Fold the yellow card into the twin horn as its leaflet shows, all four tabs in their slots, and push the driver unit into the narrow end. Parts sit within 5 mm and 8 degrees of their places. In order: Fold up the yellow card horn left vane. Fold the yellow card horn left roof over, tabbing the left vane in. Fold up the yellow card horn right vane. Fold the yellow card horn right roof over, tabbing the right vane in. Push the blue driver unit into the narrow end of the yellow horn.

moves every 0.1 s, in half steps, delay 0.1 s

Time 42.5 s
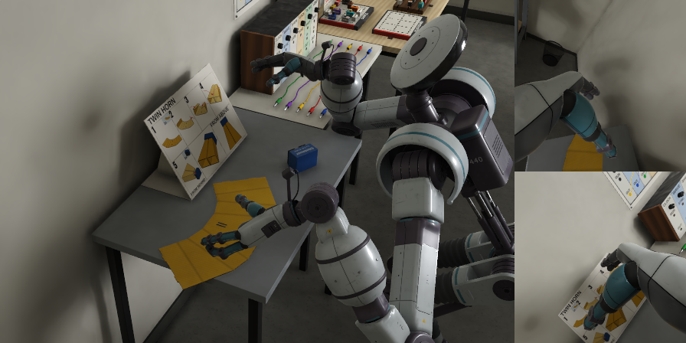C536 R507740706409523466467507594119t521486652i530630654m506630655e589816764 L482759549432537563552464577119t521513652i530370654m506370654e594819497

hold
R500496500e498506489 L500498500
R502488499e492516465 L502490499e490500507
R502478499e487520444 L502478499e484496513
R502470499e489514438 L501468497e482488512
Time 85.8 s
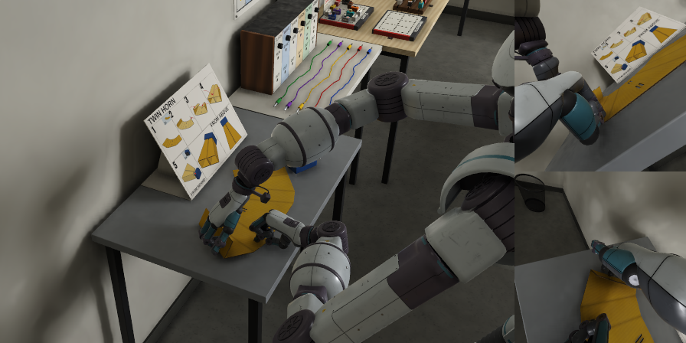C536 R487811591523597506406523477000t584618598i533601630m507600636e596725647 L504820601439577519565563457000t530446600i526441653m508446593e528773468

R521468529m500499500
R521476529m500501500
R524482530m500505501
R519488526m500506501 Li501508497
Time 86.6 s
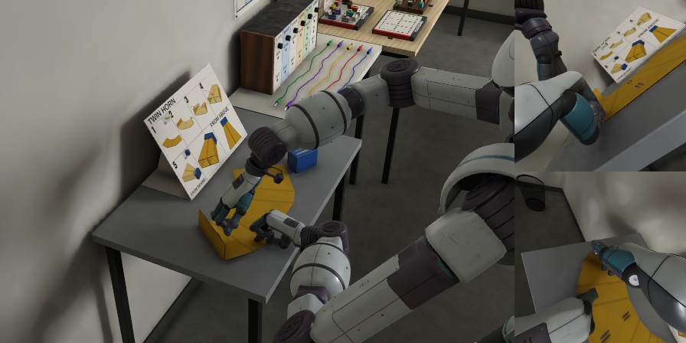C536 R496803600523597506405523477000t584618598i533601630m507604637e605720657 L504820601439577519565562457000t530446600i526441653m508446593e528773468

hold
Li501507497
R497502499
hold
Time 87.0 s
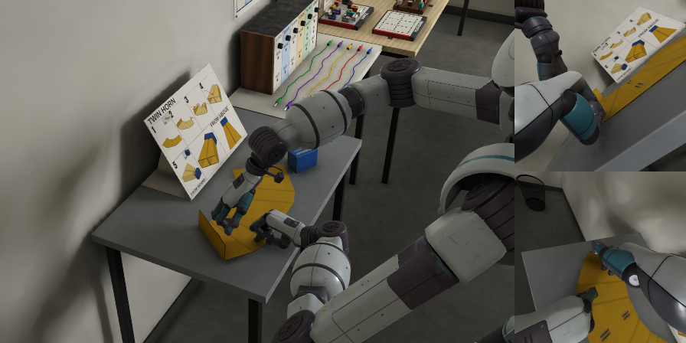C536 R496803600523597506406524477000t584618598i533601630m507605637e606720658 L504820601439577519565562457000t530446600i526441653m508446593e528773468

Li501505498
hold
R497504502
hold
hold
Li500504498
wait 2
R496478498 Li500503498
R490452492
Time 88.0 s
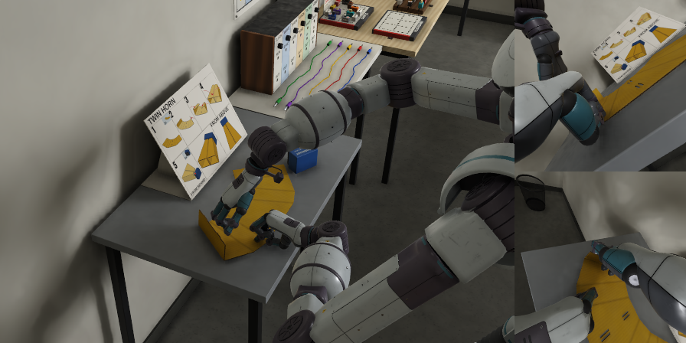C536 R496803600523597506406524477000t584618598i533601630m507605637e605720657 L504820601439577519565562457000t530447600i526441653m508446593e528773468

R474430481
R458432468e459462474
R438444452e442466454 Li500502499
R424466442e431480437 Li500502499
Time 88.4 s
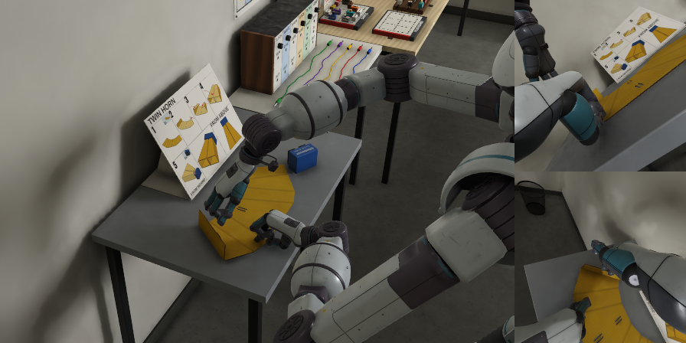C536 R490789595523597506405523477000t584618598i533601630m507605637e602714656 L504820601439577518565562457000t530447600i526441653m508446593e528773468

R422504438e430504429 Li500501499
R429534446500502500500 Li500500499
R453568464
R475592483 Li500500499
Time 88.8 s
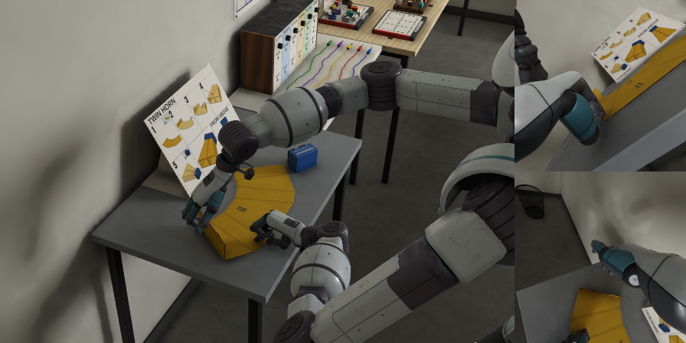C536 R476791584524597505406525478000t584618598i533601630m507605637e588714642 L504820601439577519565562457000t530446600i526440654m508446593e528773468

R492606498e497552473 Li500499500
R503608505e504550483
R518598512e516544499 Li499498500
R532588520
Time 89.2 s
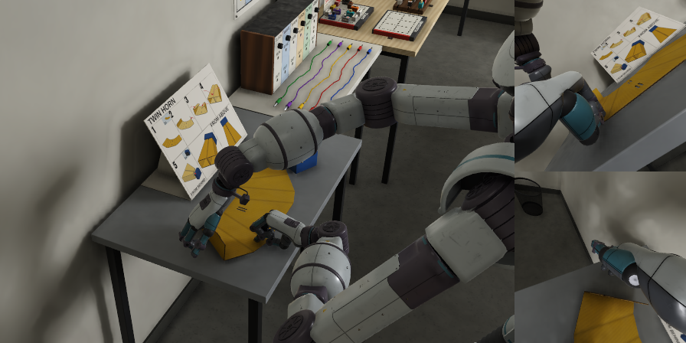C536 R475810583524597505406524478000t584618598i533601630m507605637e585723635 L504820601439577518565562457000t530446600i526440654m508446593e528773468

R538554525 Li499498500
R537528524 Li499498500
R523508514 Li499497500
hold
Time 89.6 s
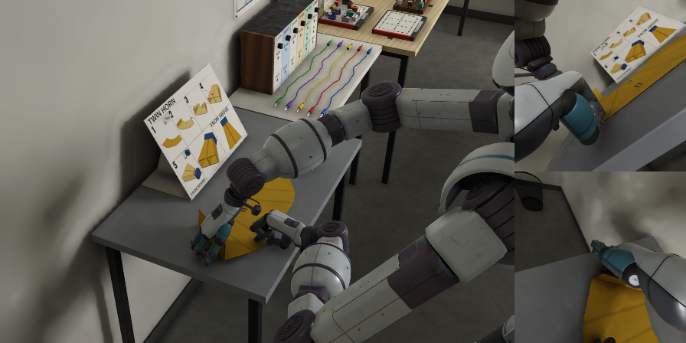C536 R482820587523597505405523478000t584618598i533601630m507605637e591729640 L504820601439577518565562457000t530446600i526439654m508446593e528773468

Li499497500
R497504499 Li499497500
Li499496501
R503504505
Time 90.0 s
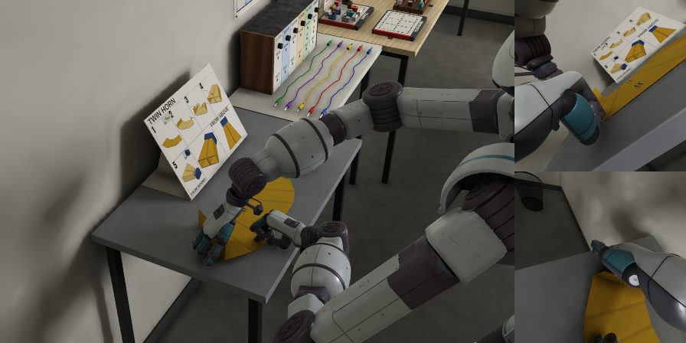C536 R483820587523597505405524478000t584618598i533601630m507605637e592729641 L504820601439577519565562457000t530446600i526439654m508446593e528773468

R512506507
R515508509 Li499497500
R513506508
R508504509
